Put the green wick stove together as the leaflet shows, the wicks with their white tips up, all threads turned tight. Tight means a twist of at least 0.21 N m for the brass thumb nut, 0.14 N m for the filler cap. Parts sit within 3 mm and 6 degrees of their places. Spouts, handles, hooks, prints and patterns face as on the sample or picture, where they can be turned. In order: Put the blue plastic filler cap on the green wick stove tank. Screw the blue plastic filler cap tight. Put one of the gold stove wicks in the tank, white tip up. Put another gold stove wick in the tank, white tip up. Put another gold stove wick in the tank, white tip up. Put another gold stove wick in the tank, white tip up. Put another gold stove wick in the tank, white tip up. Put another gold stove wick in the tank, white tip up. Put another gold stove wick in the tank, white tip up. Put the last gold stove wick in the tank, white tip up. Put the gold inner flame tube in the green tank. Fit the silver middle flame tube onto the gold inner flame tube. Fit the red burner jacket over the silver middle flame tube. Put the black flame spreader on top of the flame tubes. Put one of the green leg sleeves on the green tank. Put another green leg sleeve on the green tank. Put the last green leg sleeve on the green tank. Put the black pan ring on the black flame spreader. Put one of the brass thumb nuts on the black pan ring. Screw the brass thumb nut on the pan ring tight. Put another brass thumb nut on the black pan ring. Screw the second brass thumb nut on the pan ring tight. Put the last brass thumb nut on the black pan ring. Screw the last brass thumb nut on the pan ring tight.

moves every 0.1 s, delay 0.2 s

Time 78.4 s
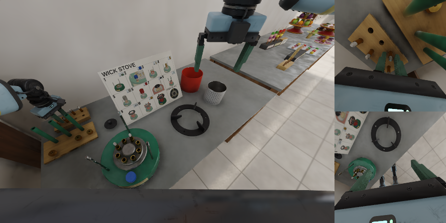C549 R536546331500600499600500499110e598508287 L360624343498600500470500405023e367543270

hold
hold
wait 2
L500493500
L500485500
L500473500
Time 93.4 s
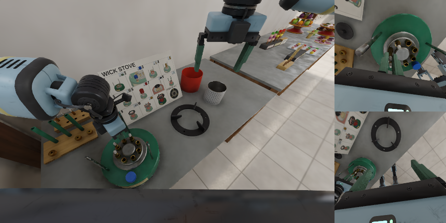C549 R536545331500600499600500499110e598508287 L454600304499600500568501427011e382524285

L499508500e501500501
L499508500
L500507500
L500507500
L499506500
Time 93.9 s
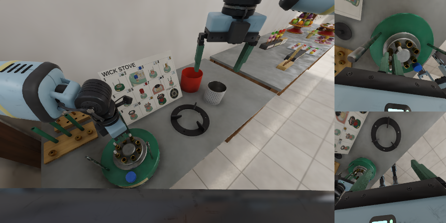C549 R536546331500600499600500499110e598508287 L454603304499600500568501427011e383524285

hold
hold
L499503500
L500500500
hold
hold
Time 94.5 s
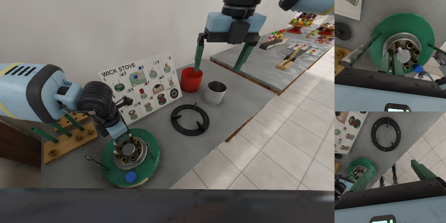C549 R536546331500600499600500499110e598508287 L454604304499600500568501427011e383525286

hold
L500500500500500500510
L499501500500500500509
L499502500
hold
hold
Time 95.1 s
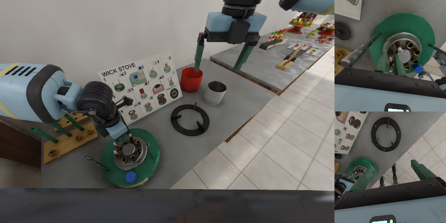C549 R536546331500600499600500499110e598508287 L454604304499600500568501427020e383525286

L500495500
L500488500
L500482500
L499479500500500500503
L491481503
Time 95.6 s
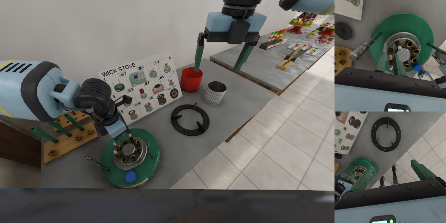C549 R536546331500600499600500499110e598508287 L454601304499600500568501427020e383524285

L480484506
L467486511e476499476
L457486514e472502470
L452488515500500500500e472506468
L451492515e475507469
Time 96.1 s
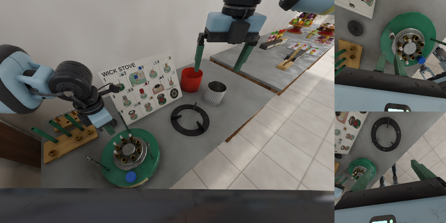C549 R536546331500600499600500499110e598508287 L443592308499600500568501427023e376522278

L450495516e480509473
L449498516e483509475
L449500516
L450502516501500500500
L450503516
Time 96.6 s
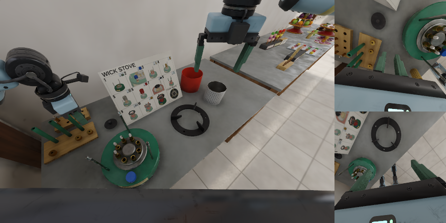C549 R536546331500600499600500499110e598508287 L415588316499600500568500427023e363526262

L450504516
L450505516
L450507516e498503495
L450510516e500500500
L451511516
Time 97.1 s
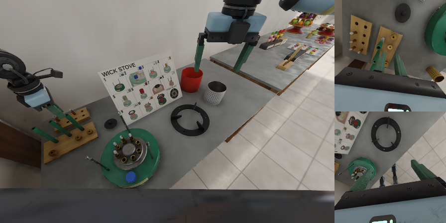C549 R536546331500600499600500499110e598508287 L388590325500600500568500427023e359531254

L452515516
L454519515
L458525514
L464531512501500501500
L475533509
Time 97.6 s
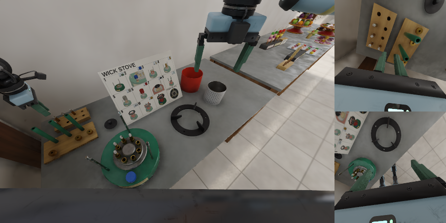C549 R536546331500600499600500499110e598508287 L361599334500600500568500427023e360533256

L486531505
L495524503
L499515501
L500507501
hold
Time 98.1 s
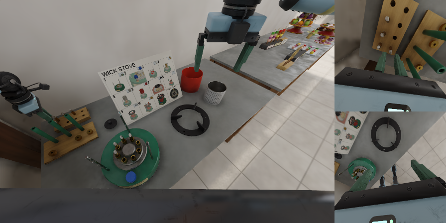C549 R536546331500600499600500499110e598508287 L352614337499600500568501427023e362539263

hold
hold
hold
L500505499
L500511499
L500516499
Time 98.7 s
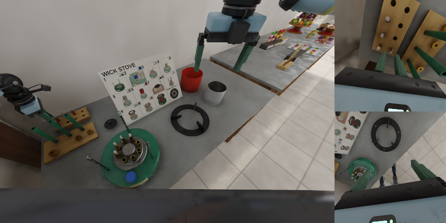C549 R536546331500600499600500499110e598508287 L352615337499600501568501427023e362539263

L501517499
L500514500e502503505
L500510500e502502505
L500505500e501501503
hold
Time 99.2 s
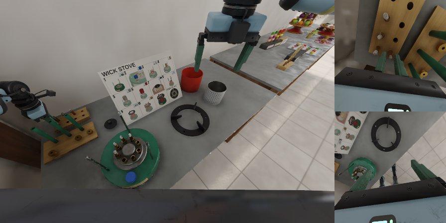C549 R536545330500600499600500499110e598507287 L352623337499600500568501427023e363541264

hold
L500500500500500500483
L500500500
hold
hold
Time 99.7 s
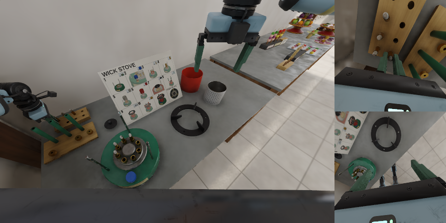C549 R536546331500600499600500499110e598508287 L352624337499600500568501427012e363542265

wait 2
L500494500
L500487500
L500479500
L502474500
L509470499
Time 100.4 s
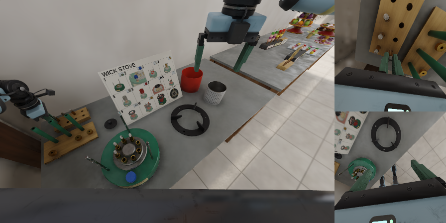C549 R536546331500600499600500499110e598508287 L352620337499600500568501427011e363541264

L516466498499501500500
L524462497499504500500
L529460496499505499500
Re500500500 L532459496500505499500e498485493
L533461495500505500500e500484495
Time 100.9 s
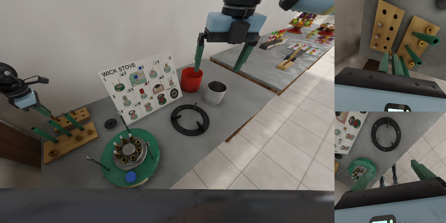C549 R536546331500600499600500499110e598508287 L360602336499600500565501424011e361535260

L536463493499505500500
L538465491499505500500
L540468489499506499500
L542472487500506499500
L543476485500507500500
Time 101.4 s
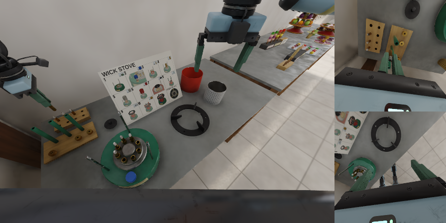C549 R536546331500600499600500499110e598508287 L379581332499600500558501418011e361528257

L545479483499508500500
L546482482499508499500e505487504
L545486480500508499500
L546488478500509500500
L546491477499509500500
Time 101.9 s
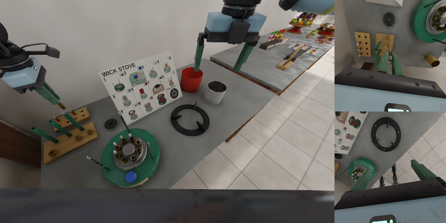C549 R536546331500600499600500499110e598508287 L403569323499600500546501411011e362523258

L546495477499508499500
L546499476499508499500e511487512
L545504474500508500500e513486513
L543508473500508500500e514489515
L541515473499507499500e514493517
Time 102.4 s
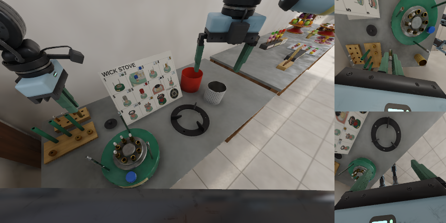C549 R536546331500600499600500499110e598508287 L429566309499600500531500405011e367517263

L538521473499506499500
L533528472500506499500
L529532473500506499500
L526535475500506500500
L523536478500505500500e520505524
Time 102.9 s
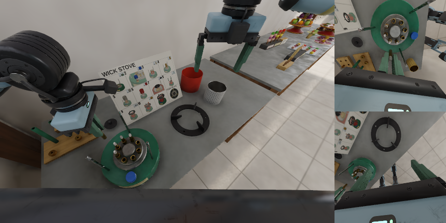C549 R536546331500600499600500499110e598508287 L449577294499600500518501402011e375513272

L517533484e518507520
L510528490e513509515
L505521495
L502513498500501500500
L500506500
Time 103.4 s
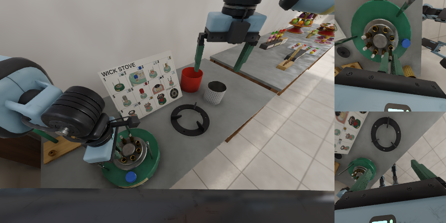C549 R536546331500600499600500499110e598508287 L458595285499600500512500401011e384517284

L499501500500500500500
hold
hold
L500500501
hold
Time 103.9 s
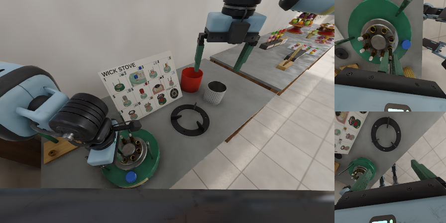C549 R536546331500600499600500499110e598508287 L458597285499600500512500401011e385519285

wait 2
L501501500
L501502501
L501503501
L500505501
L500506500
L500506500
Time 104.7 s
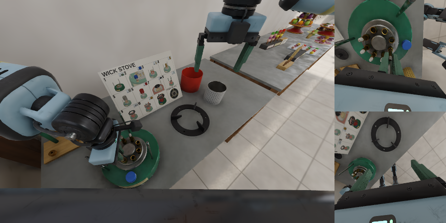C549 R536546331500600499600500499110e598508287 L459598285499600500512500401011e386519286

L500505500
L500506500
L500507500
L500507500
L500507500
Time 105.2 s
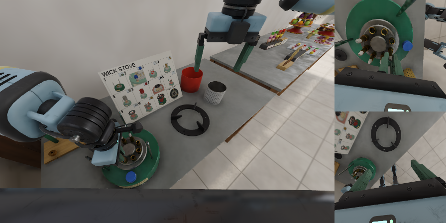C549 R536546331500600499600500499110e598508287 L459601285499600500512500401011e386521287

L500507500
L500507500
L500507501
hold
hold
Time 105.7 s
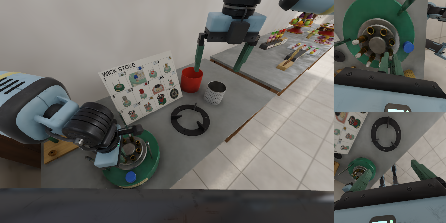C549 R536546331500600499600500499110e598508287 L459604285499600500512500401011e386523287

hold
L500503501500500500510
L500502501500500500509
L500495500
L500487499e500488496
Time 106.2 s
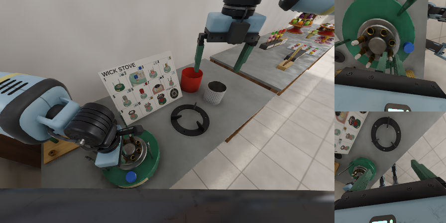C549 R536546331500600499600500499110e598508287 L459605285499600500512500401021e387523288

L500482500e497486494
L499480502500500500503
L494483509500499500500
L487487518500498500500
L480490528500497500500
